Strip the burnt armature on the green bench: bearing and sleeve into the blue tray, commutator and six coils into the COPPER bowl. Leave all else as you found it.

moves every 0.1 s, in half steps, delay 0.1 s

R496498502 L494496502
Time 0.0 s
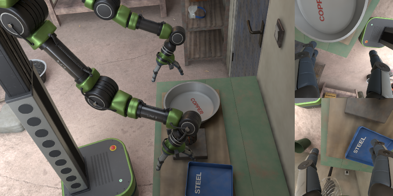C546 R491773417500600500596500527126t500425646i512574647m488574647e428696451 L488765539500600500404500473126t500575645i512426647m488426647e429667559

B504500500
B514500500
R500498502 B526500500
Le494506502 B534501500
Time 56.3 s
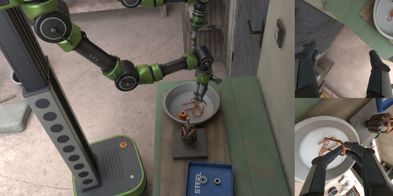C546 R524776504479591464454459421001t500491645i512508646m488508646e444710485 L540744580527596501417524450126t500575645i512426647m488426647e454671583

R480566486t500508497i500492497m500492497
R482556476t500507497i500493497m500493497
R483550472m500494497
R484544474
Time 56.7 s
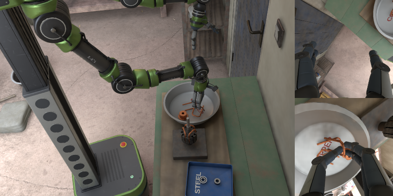C546 R522788502483593466458462418001t500491645i512508647m488509646e441711483 L540744580527596501417524450126t500575645i512426647m488426647e454671583

R486540476t500506498
R488534480m500492497
R490528484t500504499i500494498m500494498
R492516492t500501499i500498499m500498499
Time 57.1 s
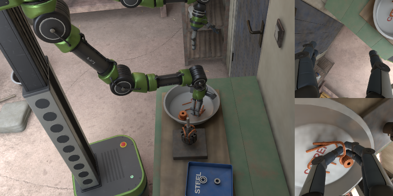C546 R520795497483593466458462418001t500491644i512509647m488510647e441712482 L540744580527596501417524450126t500575645i512426647m488426647e454671583

R494506496t500499500i500501500m500501500
Rt500498500i500502500m500502500
Rt500496500i500503499m500503499
Rt500495500i500504499m500504499
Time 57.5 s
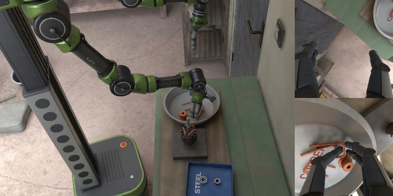C546 R519797497483593466458462418004t500490644i512511647m488511647e440712482 L540744580527596501417524450126t500575645i512426647m488426647e454671583

Rt500491501i500509500m500508500
Rt500492501
hold
hold
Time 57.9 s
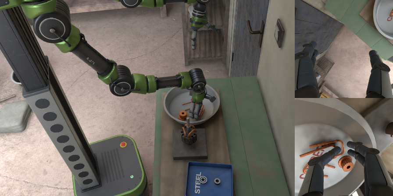C546 R519797497483593466458462418020t500481645i512518647m488518647e440712482 L540744580527596501417524450126t500575645i512426647m488426647e454671583

Rt500498500m500501500
hold
hold
Rt500498501
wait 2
R504484510
R508468518
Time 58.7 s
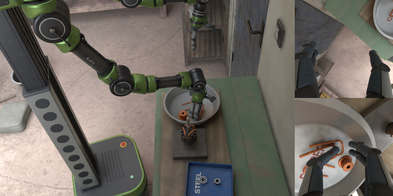C546 R519797497483593466458462418023t500479645i512520647m488520647e440712482 L540744580527596501417524450126t500575645i512426647m488426647e454671583

R510442518494498502500t500499500
R504422508488496506500t500505500i500495500m500496500
R496412488478492510500t500506500i500494500m500495500
R489412466472490513500t500506500i500494500m500495500
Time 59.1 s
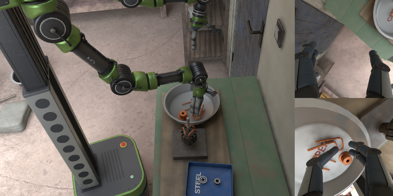C546 R520786499482591462460458419021t500480646i512518647m488518647e441712484 L540744580527596501417524450126t500575645i512426647m488426647e454671583

R481418448466488517500t500502499i500498499m500498499
R475424436464488517500t500506498i500495499m500495499
R471432427462488517500t500503499i500498499m500499499
R467442423462488515500t500505498i500496499m500496499
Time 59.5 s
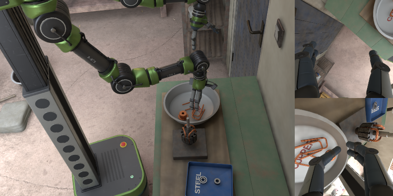C546 R517772489477579444470439426010t500486645i512513646m488513646e441712484 L540744580527596501417524450126t500575645i512426647m488426647e454671583

R469458425462488513500t500507497i500494498m500495498
R471474431466490511500
R477492444474492510500t500496502i500502501m500503501
R483502458482494506500t500494503i500505502m500503502
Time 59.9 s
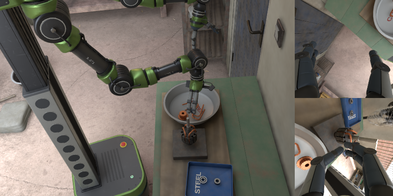C546 R512765476476563426480423440000t500493642i512507645m488509644e438713483 L540744580527596501417524450126t500575645i512426647m488426647e454671583

R489508470
R490508480m500501501
R492504488
hold
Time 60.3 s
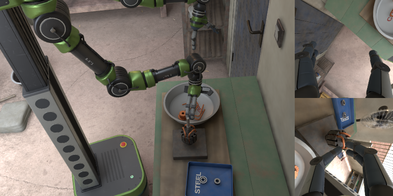C546 R511766470477559422483419444009t500487645i512512647m488513646e437714482 L540744580527596501417524450126t500575645i512426647m488426647e454671583

hold
hold
R496506490
R494514480500502498500
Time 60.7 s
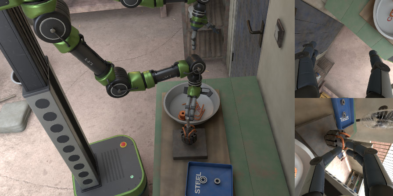C546 R511767469477559422483419444009t500486645i512513647m488513647e436714482 L540744580527596501417524450126t500575645i512426647m488426647e454671583

R492518474
R492518476
R492514480
R492512484
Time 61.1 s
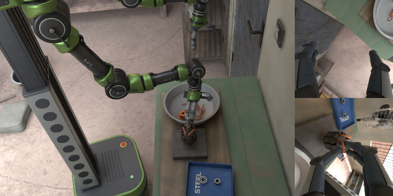C546 R510770465476559423482419444009t500486645i512513647m488513647e435715480 L540744580527596501417524450126t500575645i512426647m488426647e454671583

R494508490
R494504494t500503500i500496500m500496500
Rt500504500i500495500m500496500
R496500496t500504500i500495500m500496500
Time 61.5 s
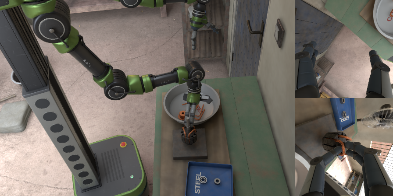C546 R509771464476559423482419444005t500488645i512510647m488510647e434715480 L540744580527596501417524450126t500575645i512426647m488426647e454671583

Rt500499500i500495500m500495500
Rt500501500i500499500m500499500
Rt500509496i500494497m500495497
Rt500518492i500489494m500490495
Rt500523488i500484492m500485493
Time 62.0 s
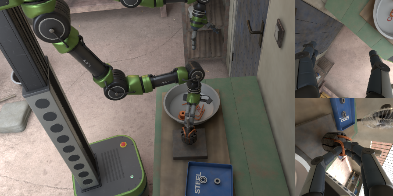C546 R509771463476559423482419444001t500489645i512507647m488508646e434715479 L540744580527596501417524450126t500575645i512426647m488426647e454671583

hold
R498490500t500520489m500485493
R498482502
R498474502m500486493
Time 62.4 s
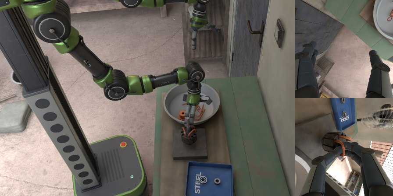C546 R509771463476559423482419444000t500490645i512506646m488506646e434715479 L540744580527596501417524450126t500575645i512426647m488426647e454671583

R498468502
R496460502
R498450502
R500446506
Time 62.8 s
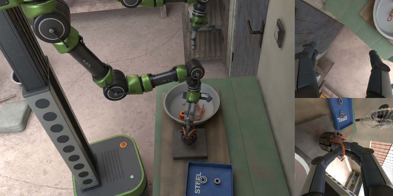C546 R509765463476559423482419444000t500491644i512506646m488506645e434715479 L540744580527596501417524450126t500575645i512426647m488426647e454671583

R500452508
R500468508
hold
R498494502
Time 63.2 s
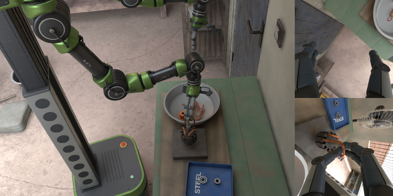C546 R509758464477559423482419444000t500491644i512506646m488506645e434715480 L540744580527596501417524450126t500575645i512426647m488426647e454671583

hold
hold
R498486522504492500500t500516492i500488494m500488494
R499476546508484498500t500515493i500489495m500490495
R495472566514474498500t500513495i500490496m500491496
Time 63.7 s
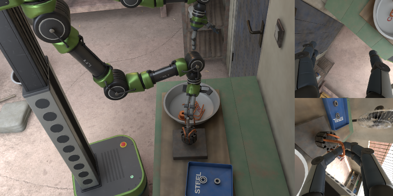C546 R509757466478560423483420443000t500491644i512506646m488507646e434715480 L540744580527596501417524450126t500575645i512426647m488426647e454671583

R491478574518466498500t500512495i500491496
R487486580522462498500m500491496
R484494584522460498500t500511495i500491496m500492497
R484502586522460500500
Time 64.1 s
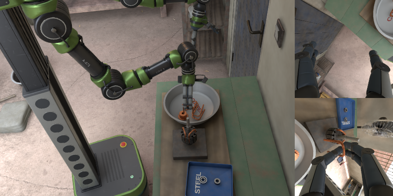C546 R509754480495568427495427432000t500491644i512507646m488507646e428717482 L540744580527596501417524450126t500575645i512426647m488426647e454671583

R482510588522460502500i500492496
R480518592522460502500
R480524592522460504500t500510496
R480534590522458506500
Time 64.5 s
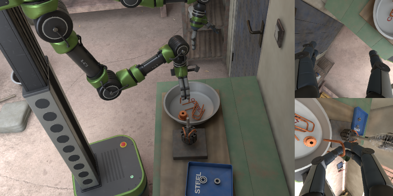C546 R506756496511577438514437424000t500491644i512507646m488508646e424718483 L540744580527596501417524450126t500575645i512426647m488426647e454671583

R482538586522458506500
R482546582522460506500
R485552576522460508500
R487556566522460510500
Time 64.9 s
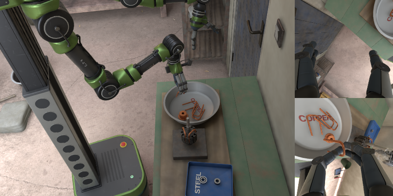C546 R504764511522585452536448423000t500491645i512507646m488508646e422718484 L540744580527596501417524450126t500575645i512426647m488426647e454671583

R489560556520460510500
R495568544518462510500
R501576530514468508500
R510574508510480506500
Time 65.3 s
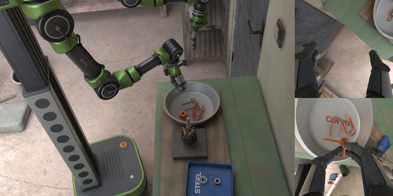C546 R502775521525591468557459429000t500491645i512507646m488508646e423718485 L540744580527596501417524450126t500575645i512426647m488426647e454671583

R516566490506490502500
R518556480
R518550476
R516544478
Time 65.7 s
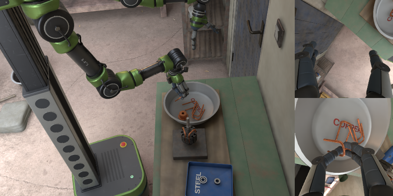C546 R505787520526593472563462432000t500491645i512507646m488508646e425717485 L540744580527596501417524450126t500575645i512426647m488426647e454671583

R516540480
R514534482
R510528484t500507497i500494497m500493497
R504518490t500502499i500498499m500497499
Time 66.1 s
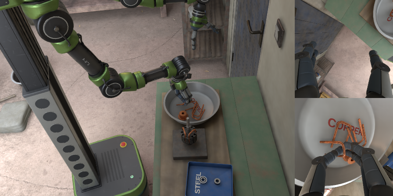C546 R509795517526593473563462432000t500491644i512507646m488508646e428716485 L540744580527596501417524450126t500575645i512426647m488426647e454671583

Rt500498500i500500499m500501500
R500500500t500497501i500501500m500502500
Rt500496500i500503499m500503499
Rt500495500i500504500m500504499
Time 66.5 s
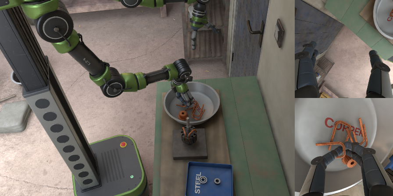C546 R509796516526593473563462432003t500489645i512509646m488510647e429716485 L540744580527596501417524450126t500575645i512426647m488426647e454671583

Rt500491500i500510500m500509500
Ri500509501m500509501
Rt500495501
Rt500497501
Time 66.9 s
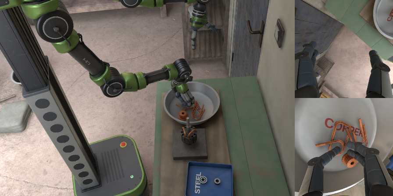C546 R509796516526593473563462432020t500481645i512518646m488518646e429716485 L540744580527596501417524450126t500575645i512426647m488426647e454671583

hold
Ri500501500
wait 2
R490484508
R482464514
R474440504496492496500
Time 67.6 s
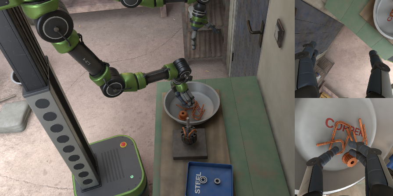C546 R508794517526593473563462432024t500479646i512520647m488520647e428717485 L540744580527596501417524450126t500575645i512426647m488426647e454671583

R472424485494484494500t500504500i500496500m500495500
R471420461490474488500t500505500i500495500
R469424443488468486500t500505500i500495500m500494500
R467432427486464484500t500501500i500499500m500499500
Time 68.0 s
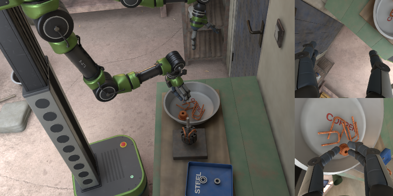C546 R504781512535589473569455442015t500483646i512516647m488515647e417720481 L540744580527596501417524450126t500575645i512426647m488426647e454671583

R466436417488464482500t500504499i500497499m500496499
R464440409488464480500t500503500i500497500m500498500
R460444403488464480500t500504499i500497499m500496499
R460450399488462480500t500507497i500494498m500494498
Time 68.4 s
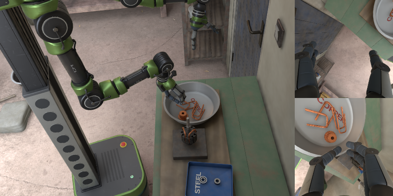C546 R498770497551583477573444462009t500486645i512513646m488512646e402722473 L540744580527596501417524450126t500575645i512426647m488426647e454670583

R460454397490462480500t500499500i500500501m500501500
R464462397490462480500t500498501i500501501m500502501
R466470397492462480500
R472480401492462480500
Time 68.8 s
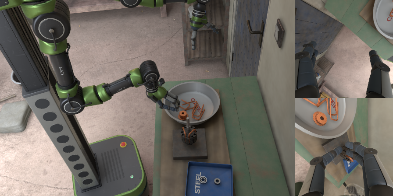C546 R492763479565575487573434482009t500487645i512512647m488512647e384720470 L540744580527596501417524450126t500575645i512426647m488426647e454670583

R476486406494462480500
R484496416494462480500
R491504424496462480500
R501512434498464480500
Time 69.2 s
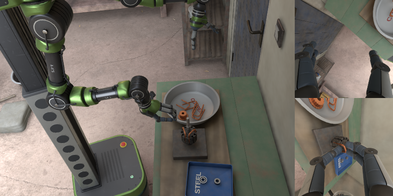C546 R490761463575566502566425500009t500486645i512513647m488513647e375718477 L540744580527596501417524450126t500575645i512426647m488426647e454670583

R509518444498466482500
R515520460498472486500
R518520476498480490500
R516516488
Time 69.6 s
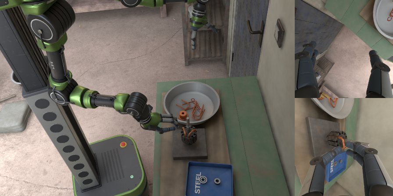C546 R493765455579559516558419512009t500486645i512513647m488513647e378718482 L540744580527596501417524450126t500575645i512426647m488426647e454670583

R514514494500496498500
hold
hold
hold
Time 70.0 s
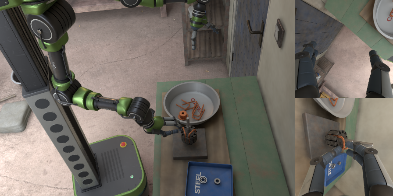C546 R495767455579558518557419513009t500486645i512513647m488513647e381719481 L540744580527596501417524450126t500575645i512426647m488426647e454670583

hold
R510506504
R522514506500500502500
R526518506
R524516506
R518514506
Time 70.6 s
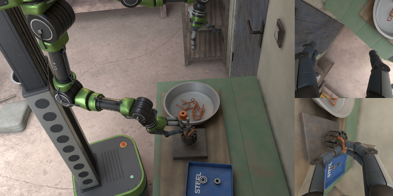C546 R498769456579559518558419513009t500486645i512513647m488513647e384720479 L540744580527596501417524450126t500575645i512426647m488426647e454670583

R516510504
R508508504
R504502502t500504500i500496500m500495500
R502500502t500505500i500495500
